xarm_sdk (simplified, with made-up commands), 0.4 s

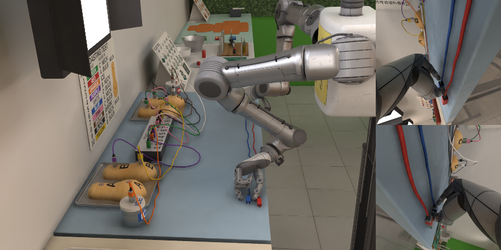R 366 -645 13, 1 -82 -58, 100 1 0, 13, tips 15 30 134, 16 71 135, 7 47 80, -11 43 71. L 349 164 12, 4 82 -57, -100 4 0, 12, tips 15 -30 134, 16 -71 136, 6 -47 80, -11 -43 71. Base. Camera 355 1358 801, 13 -90 -41, -99 -12 -5
right.set_servo_cartesian([366.3, -644.9, 13.1, 179.5, 54.8, 90.1])
right.set_gripper_position(105)
right.move_thumb(15.2, 30.1, 134.2)
right.move_index(16.5, 71.1, 135.2)
right.move_middle(6.9, 47.0, 79.9)
right.move_ring(-10.6, 43.2, 70.9)
left.set_servo_cartesian([349.2, 163.5, 12.1, -179.8, 55.1, -92.2])
left.set_gripper_position(100)
left.move_thumb(15.2, -30.4, 134.3)
left.move_index(16.4, -70.8, 135.8)
left.move_middle(6.4, -46.7, 79.6)
left.move_ring(-10.7, -43.5, 71.0)
base.move(0.0, 0.0, 0.0)

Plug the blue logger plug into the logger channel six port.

right.set_gripper_position(47)
right.move_thumb(16.2, 35.1, 134.1)
right.move_index(16.5, 67.1, 135.2)
right.move_middle(6.8, 46.6, 79.3)
right.move_ring(-10.7, 43.7, 70.3)
left.set_servo_cartesian([349.2, 163.8, 11.7, -179.9, 55.1, -92.2])
left.set_gripper_position(27)
left.move_thumb(16.2, -35.4, 134.3)
left.move_index(17.4, -62.4, 135.2)
left.move_middle(6.2, -46.8, 79.3)
left.move_ring(-10.7, -43.0, 71.4)
base.move(0.0, 0.2, 0.0)
